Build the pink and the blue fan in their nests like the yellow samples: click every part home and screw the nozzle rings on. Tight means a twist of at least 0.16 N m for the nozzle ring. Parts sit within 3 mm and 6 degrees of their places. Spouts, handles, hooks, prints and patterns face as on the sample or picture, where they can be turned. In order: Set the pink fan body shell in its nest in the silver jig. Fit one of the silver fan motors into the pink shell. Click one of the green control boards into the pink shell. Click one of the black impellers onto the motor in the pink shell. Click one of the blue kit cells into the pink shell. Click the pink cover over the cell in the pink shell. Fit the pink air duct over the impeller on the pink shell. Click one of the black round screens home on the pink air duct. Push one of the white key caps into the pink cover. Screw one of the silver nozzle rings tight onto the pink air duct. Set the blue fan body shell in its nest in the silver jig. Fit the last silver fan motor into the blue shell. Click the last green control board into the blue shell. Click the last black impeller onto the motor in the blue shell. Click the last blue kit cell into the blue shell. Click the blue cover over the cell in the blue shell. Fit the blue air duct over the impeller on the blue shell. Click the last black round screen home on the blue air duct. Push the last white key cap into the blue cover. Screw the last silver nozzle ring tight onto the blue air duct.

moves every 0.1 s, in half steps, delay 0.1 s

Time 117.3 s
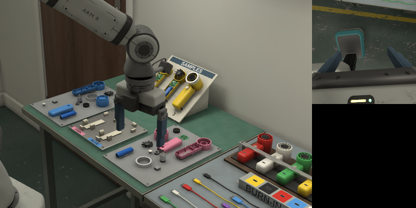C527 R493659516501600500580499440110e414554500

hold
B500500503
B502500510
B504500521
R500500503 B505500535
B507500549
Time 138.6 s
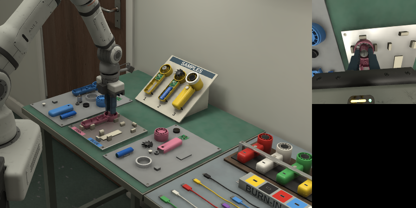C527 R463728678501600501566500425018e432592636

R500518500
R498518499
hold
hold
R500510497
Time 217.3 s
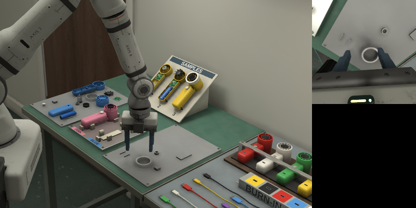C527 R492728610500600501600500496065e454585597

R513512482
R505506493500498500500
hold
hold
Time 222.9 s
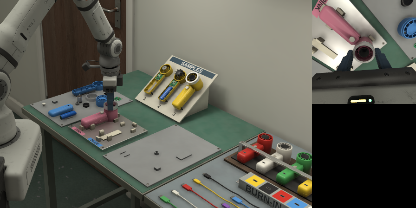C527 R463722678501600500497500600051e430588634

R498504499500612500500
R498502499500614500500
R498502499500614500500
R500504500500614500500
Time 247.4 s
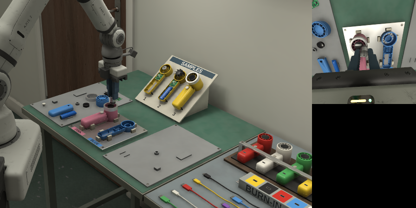C527 R467711673500600501567500425018e429582626

R553540445
R535544464
R517536483
R506522492
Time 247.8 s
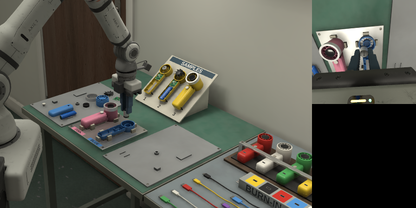C527 R478718661500600500567500425018e439586623

R501508498
hold
hold
hold
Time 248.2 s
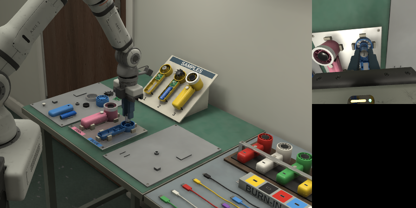C527 R480722659500600500567500425018e441587623

R500510500
R500518500
R500520500
R500516500
R500514500
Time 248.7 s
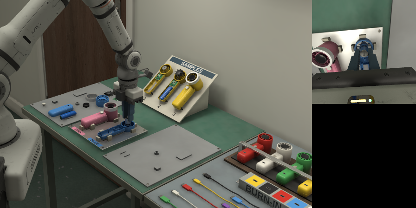C527 R480725659500600500567500425018e442589625

R500514500
R500516500
R498520499
R498520499
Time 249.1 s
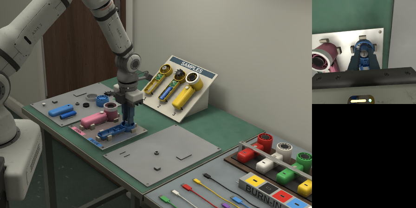C527 R480728660500600500567500425018e443591625

R498520499
R500516500500500500500
hold
hold
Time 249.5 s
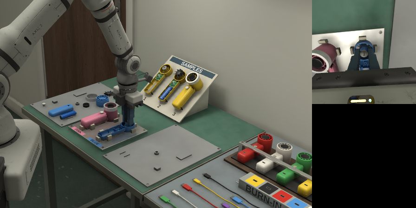C527 R480729660501600501567500425018e443592626

R500508500
R500502500
R498500499
R498500499500500500511
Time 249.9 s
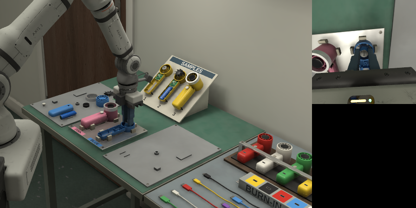C527 R480729660501600500567500425018e443592626

hold
hold
hold
hold
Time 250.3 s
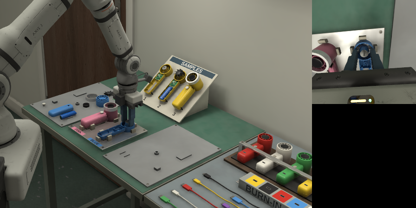C527 R480729659501600500567500425029e443592626

hold
R502492501
R502486501
R499472504
R495462511500498500508
R489452536500496500500
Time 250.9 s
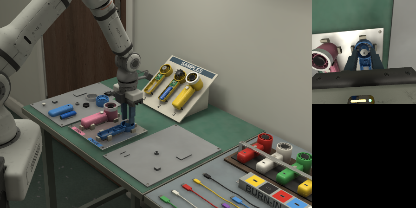C527 R480726660501600501567500425029e442590625

R484452565500492500500
R480468591500490500500
R476488605500488500500
R474508611500486500500
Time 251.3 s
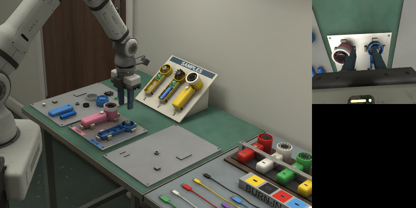C527 R477717669501600501570500428037e436587628

R475518609500486500500
R476526608500488500500
R474530607502488501500
R476536605502488501500
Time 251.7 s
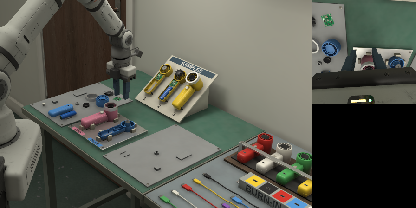C527 R472719693501600500576499435037e432597640

R477540599500488500500
R480540584500490500500
R484534565503492500500
R493524539
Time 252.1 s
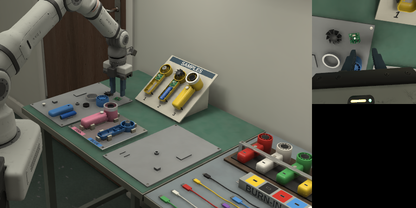C527 R467728716500600499582499443037e430613652

R496516519502498501500
R498508506500498500500
hold
R500498500
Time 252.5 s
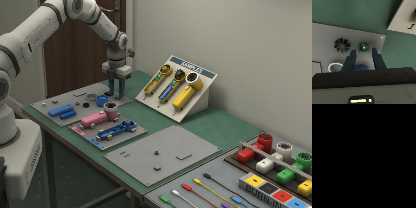C527 R465732722500600500583500445037e430619655

hold
R500502500500500500504
R500510500
R501518498500502500500
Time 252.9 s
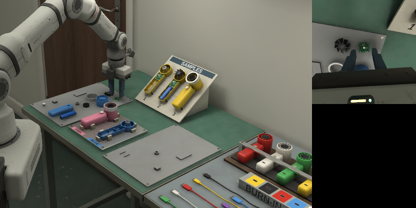C527 R465732722501600500583500445037e429619655

R501520498
R500516500
R500510500
R500506500
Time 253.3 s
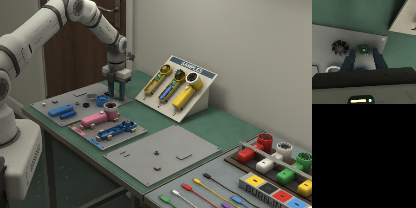C527 R466735722501600500583500444041e430621656

hold
hold
R500502500500500500483
hold
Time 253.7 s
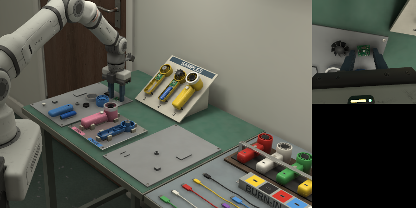C527 R466736722501600500583500444041e430622656

hold
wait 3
R501500498500500500495
hold
hold
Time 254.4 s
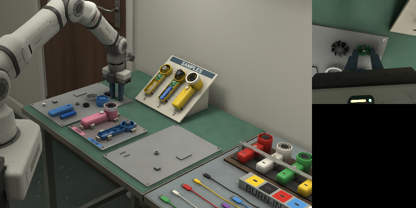C527 R466736722501600500583500444028e430622656

hold
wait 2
R500480500
R500458497
R500444478500502500500
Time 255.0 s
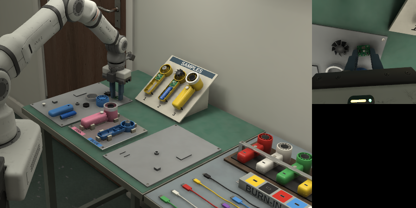C527 R466734722501600500583500444028e430621656

R503444453500504500500
R507448424500508500500
R509456404500510500500
R511464390500512500500
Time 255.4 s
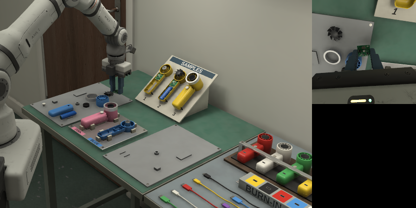C527 R466723710501600501581500441028e429607649

R510472388499512502500
R508478386499510502500
R510484385497510500500
R510490385498512499500
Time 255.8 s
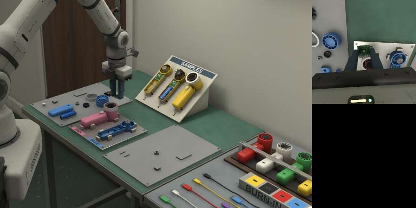C527 R468717686500600501576501434028e431592637

R510498385498512499500
R510512388500512500500
R510524395500512500500
R507536417
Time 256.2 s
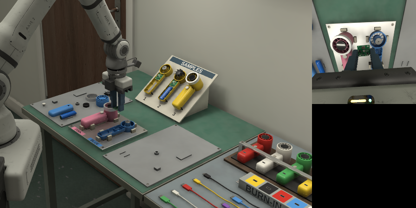C527 R470718662501600501569500428028e433583625

R504542445497504500500
R502536472497504500500
R501524491
R500510500
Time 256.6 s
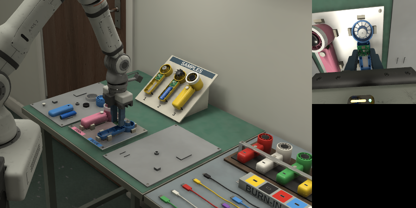C527 R471726652500600500567500426028e439585622

hold
R500500500
hold
R500502500
R500508500
R500514500500502500500
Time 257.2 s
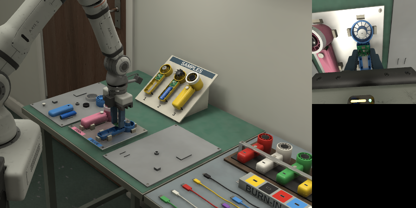C527 R471727652501600500567500425028e439586623

R500514500
R500508500501500498510
R500504500501500498503
hold
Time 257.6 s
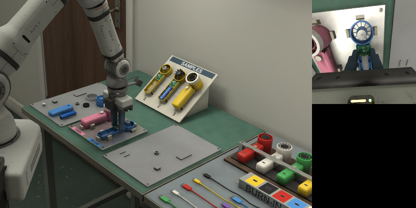C527 R471729652501600500566500425028e441588624

hold
hold
hold
hold
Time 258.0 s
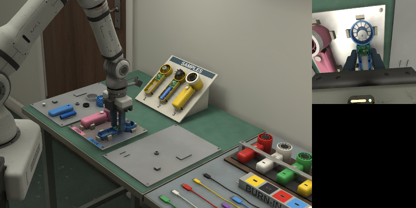C527 R471730652501600500566500425033e441588624

hold
hold
R501496498
R501494498500500500469
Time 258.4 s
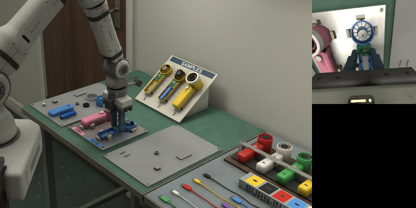C527 R471730652501600500566500425031e441588624

hold
hold
hold
hold
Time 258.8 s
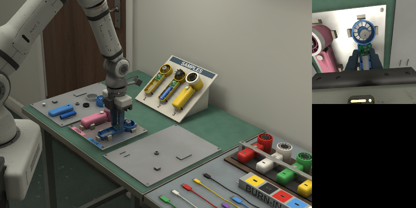C527 R470729653500600501566500425022e440587624

hold
hold
hold
R519500479495500497500
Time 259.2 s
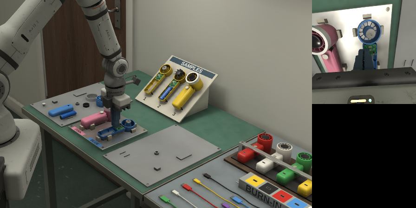C527 R469729654499600502566502425001e440587624

hold
hold
R513500485
R510500490
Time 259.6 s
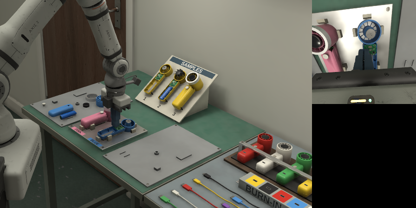C527 R469729654499600503566503425001e440587624

R505502493
R501504498
R500504500
R499504502497500498512
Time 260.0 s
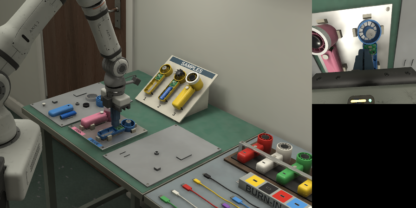C527 R469729655500600502566502425001e439587625

hold
hold
hold
hold
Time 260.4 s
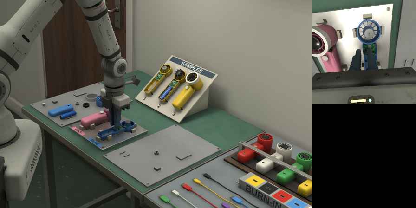C527 R469730655500600500566500425013e439588626

R500496500
R502490497
R511492488
R518496481
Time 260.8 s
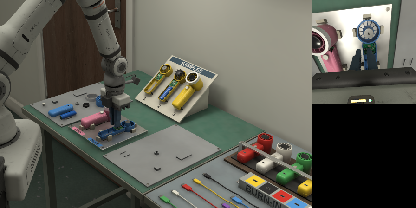C527 R469728654501600500566500425013e439587625

R515500486
hold
hold
R500498500500500500487
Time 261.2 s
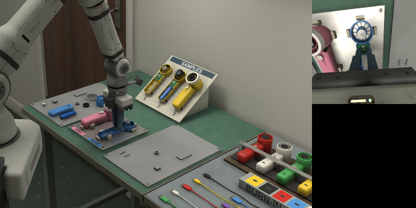C527 R471728652500600500566500425013e440587623

hold
hold
hold
hold
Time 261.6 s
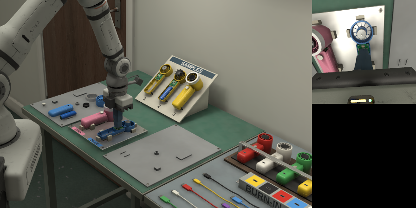C527 R471728652500600500566500425000e440587623

hold
R500506500
R500510500
R500512500
R500514500
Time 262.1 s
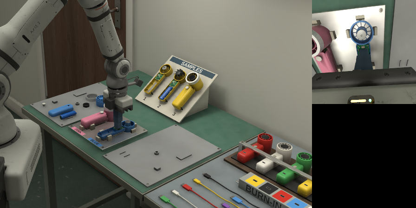C527 R471730652500600500566500425000e441588624

R500514500
R500520500
R500524500
R498530499
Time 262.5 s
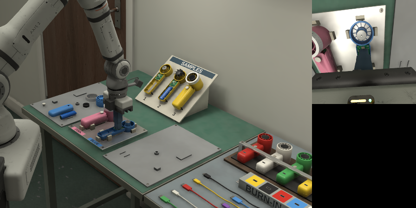C527 R471730652501600501566500425000e441588624

hold
R500528500
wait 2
R500512500
R500496500
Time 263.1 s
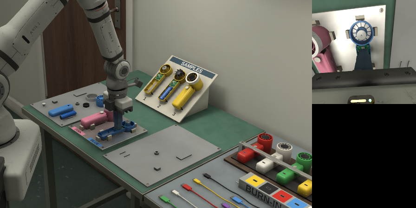C527 R471730652501600501566500425000e441589624

R498480499
R497462500
R498448510
R496444527500498500540
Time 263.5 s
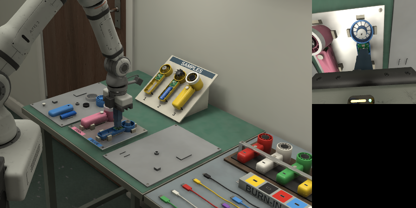C527 R471727652500600500566500425000e439586622

R490448559500498500540
R483460588500500500540
R479478607500500500540
R478494612500500500540
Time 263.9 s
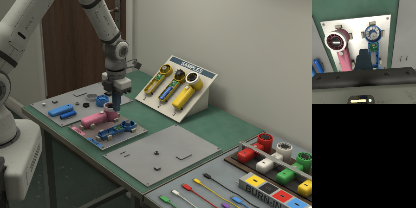C527 R470717661501600500566500425000e432582624

R480506613500500500540
R478514612500500500537
R478520612
R479522610
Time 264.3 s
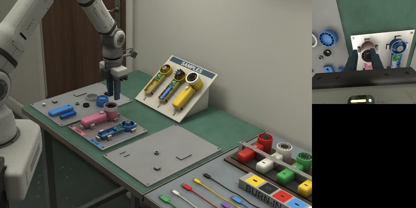C527 R465716687501600500566499425033e429589636

R479526610
R481528608
R481532608
R481534604
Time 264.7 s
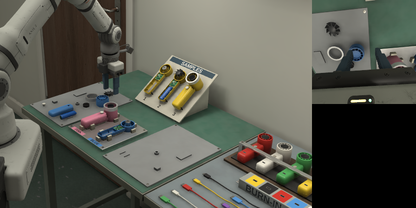C527 R461721708501600500566499425052e426603649

R483534588502498501500
R488530567
R493522541
R498516520
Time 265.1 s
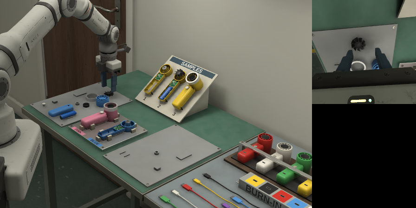C527 R457728730500600500567499426052e424620658

R500508507
hold
hold
hold
R500510500
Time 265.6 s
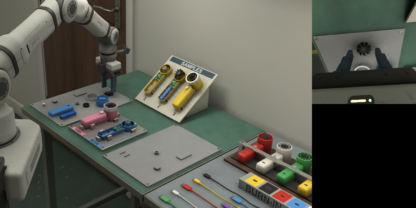C527 R457730732500600500567500426052e424624660

R500520500
R500524500
R500520500
R501512498
